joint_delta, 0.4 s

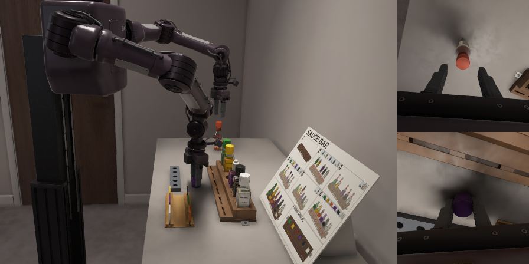R joints 73 -10 -119 68 -60 -6 -40, 388 91 892, 0 0 -100, 50 -86 0, 31. L joints 104 73 -123 77 -71 8 -55, 450 535 1055, 0 0 -100, 51 -86 0, 52. Torso joints 915. Base. Camera 502 -1122 1432, -9 96 -27, 99 10 3

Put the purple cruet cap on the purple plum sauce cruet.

R528515520533478506510469 L500500500501500500500500 B500500500
